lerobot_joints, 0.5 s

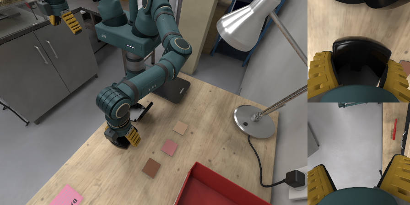R joints -35 28 -7 107 -17 56 40, 465 6 254, 0 0 -100, 0 100 0, 87. L joints 51 85 91 63 -106 97 15, 652 409 53, 0 0 -100, -8 100 0, 75. Torso joints 184. Camera 810 615 560, -54 -30 -79, -52 85 3
{"right_j1.pos": -35.4, "right_j2.pos": 27.7, "right_j3.pos": -7.0, "right_j4.pos": 107.2, "right_j5.pos": -17.1, "right_j6.pos": 56.5, "right_j7.pos": 39.7, "right_grip.pos": 100, "left_j1.pos": 51.2, "left_j2.pos": 85.2, "left_j3.pos": 90.6, "left_j4.pos": 63.2, "left_j5.pos": -105.6, "left_j6.pos": 96.7, "left_j7.pos": 14.9, "left_grip.pos": 86, "t1.pos": 183.8}

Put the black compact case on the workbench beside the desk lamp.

{"right_j1.pos": -35.5, "right_j2.pos": 27.6, "right_j3.pos": -7.0, "right_j4.pos": 107.2, "right_j5.pos": -17.1, "right_j6.pos": 56.5, "right_j7.pos": 39.8, "right_grip.pos": 100, "left_j1.pos": 59.6, "left_j2.pos": 82.7, "left_j3.pos": 92.7, "left_j4.pos": 61.7, "left_j5.pos": -104.9, "left_j6.pos": 96.4, "left_j7.pos": 0.5, "left_grip.pos": 59, "t1.pos": 183.7}
